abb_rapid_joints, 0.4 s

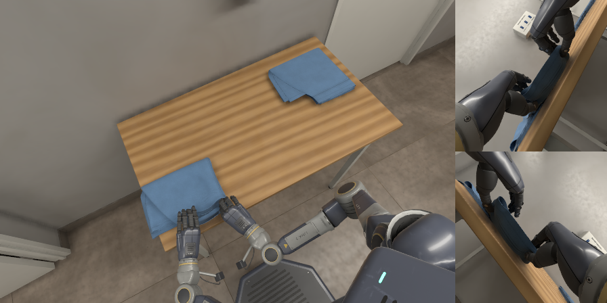R joints 31 34 -124 87 -66 -76 95, 455 27 834, 82 0 -58, 54 36 76, 2, tips 13 36 124, 18 52 126, 4 54 125, -12 49 122, -28 50 109. L joints 63 -24 -29 96 84 -58 -130, 466 159 833, 80 -11 -59, -44 56 -70, 45, tips 13 -34 125, 21 -102 125, 5 -86 129, -12 -88 127, -28 -90 109. Torso joints 588. Base. Camera 182 91 1794, 42 -18 -89, -51 -86 -7
T_ROB_R: MoveAbsJ [30.7,33.6,-124.4,86.5,-66.3,-75.6,94.9], vmax, fine, tool0;
T_ROB_R: g_MoveTo 2.3;
T_ROB_R: Set_thumb [13.3,35.6,124.2];
T_ROB_R: Set_index [17.8,51.9,125.9];
T_ROB_R: Set_middle [3.6,53.8,125.5];
T_ROB_R: Set_ring [-12.0,49.5,121.8];
T_ROB_R: Set_little [-28.1,50.3,109.1];
T_ROB_L: MoveAbsJ [63.5,-23.6,-29.5,95.5,84.4,-58.3,-129.7], vmax, fine, tool0;
T_ROB_L: g_MoveTo 44.8;
T_ROB_L: Set_thumb [13.1,-34.5,124.5];
T_ROB_L: Set_index [20.8,-102.3,125.3];
T_ROB_L: Set_middle [4.6,-86.2,129.5];
T_ROB_L: Set_ring [-11.8,-87.9,126.7];
T_ROB_L: Set_little [-27.7,-90.4,108.8];
Set_torso [588.1];
Set_base [0.0,0.0,0.0];

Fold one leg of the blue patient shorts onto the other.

T_ROB_R: MoveAbsJ [30.7,33.6,-124.3,86.5,-66.3,-75.5,95.0], vmax, fine, tool0;
T_ROB_R: g_MoveTo 14.8;
T_ROB_R: Set_thumb [13.0,32.0,124.2];
T_ROB_R: Set_index [19.2,58.7,128.0];
T_ROB_R: Set_middle [4.2,66.0,128.7];
T_ROB_R: Set_ring [-10.5,62.9,125.2];
T_ROB_R: Set_little [-31.8,63.2,111.7];
T_ROB_L: MoveAbsJ [63.5,-23.5,-29.5,95.5,84.4,-58.3,-129.6], vmax, fine, tool0;
T_ROB_L: g_MoveTo 51.5;
T_ROB_L: Set_thumb [13.1,-34.6,124.5];
T_ROB_L: Set_index [20.8,-105.8,124.2];
T_ROB_L: Set_middle [4.6,-97.6,128.0];
T_ROB_L: Set_ring [-11.7,-98.3,124.1];
T_ROB_L: Set_little [-26.8,-98.4,105.6];
